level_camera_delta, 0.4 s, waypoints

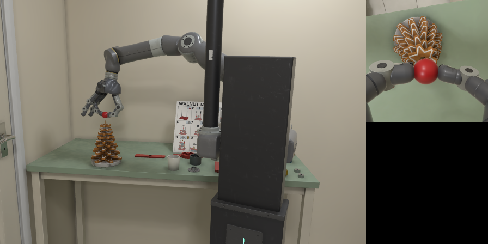R -361 260 1427, -16 98 -14, -95 -11 31, 25, tips 0 -26 158, 30 94 177, 0 22 160, -30 94 177. Base. Camera 491, 0 19 98, 100 -2 0

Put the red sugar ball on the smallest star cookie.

R499511500500500500485t500503499i500501500m500494498r500500500 B500500500
